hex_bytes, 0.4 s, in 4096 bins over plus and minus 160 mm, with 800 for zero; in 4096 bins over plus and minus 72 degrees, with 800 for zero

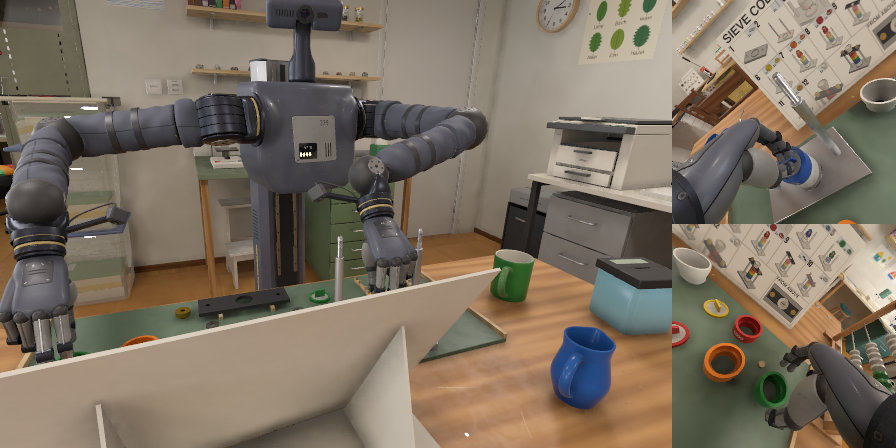R -381 349 463, 0 100 0, 45 0 -89, 65, tips 15 7 124, 24 87 125, 6 87 125, -10 41 66, -21 39 60. L 79 317 571, -1 100 -6, -31 5 95, 0, tips 15 -39 124, 24 -54 125, 7 -55 125, -10 -42 57, -22 -42 52. Base. Camera 411, 1 31 95, 100 -2 0

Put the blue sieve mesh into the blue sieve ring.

8008008008008008005198008008008008008008008008008008008008008008007FE80082B800800800FFF800800800800800800800800800800800800800800800800800800
